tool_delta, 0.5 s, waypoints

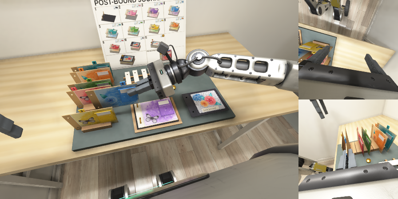R -55 321 264, -92 35 -20, -21 0 98, 4. L -324 252 88, 0 100 0, -96 0 -26, 110. Base. Head -15 54. Camera 1251, 0 81 58, 100 0 0

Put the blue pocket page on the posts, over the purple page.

R477500413510496540496 L500500500 B500500500 E501500
